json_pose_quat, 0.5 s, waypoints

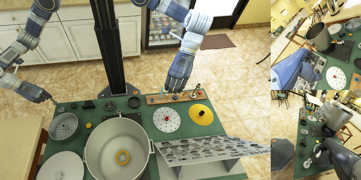R 366 -322 183, -23 13 -97, 49 87 0, 0, tips 15 37 125, 16 58 126, 7 44 65, -10 42 58, -22 41 53. L 475 292 343, 0 0 -100, -83 56 0, 50, tips 15 -15 124, 21 -79 125, 4 -80 125, -12 -80 122, -27 -82 109. Base. Camera 830 113 807, -59 4 -81, 10 100 -2
{"right": {"position": [0.366, -0.322, 0.183], "rotation": [0.127, -0.251, -0.959, -0.033], "gripper": 0.000, "thumb": [0.015, 0.037, 0.125], "index": [0.016, 0.058, 0.126], "middle": [0.007, 0.044, 0.065], "ring": [-0.010, 0.042, 0.058], "little": [-0.022, 0.041, 0.053]}, "left": {"position": [0.475, 0.292, 0.343], "rotation": [0.000, -0.468, 0.884, 0.000], "gripper": 0.050, "thumb": [0.015, -0.015, 0.124], "index": [0.021, -0.079, 0.125], "middle": [0.004, -0.080, 0.125], "ring": [-0.012, -0.080, 0.122], "little": [-0.027, -0.082, 0.109]}, "base": [0.000, 0.000, 0.000]}

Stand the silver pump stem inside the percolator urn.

{"right": {"position": [0.443, -0.234, 0.333], "rotation": [0.121, -0.384, -0.914, -0.049], "thumb": [0.016, 0.044, 0.123], "index": [0.017, 0.052, 0.123], "middle": [0.006, 0.044, 0.065], "little": [-0.021, 0.041, 0.054]}, "left": {"gripper": 0.049, "thumb": [0.015, -0.014, 0.124], "index": [0.021, -0.079, 0.126], "little": [-0.027, -0.081, 0.109]}}
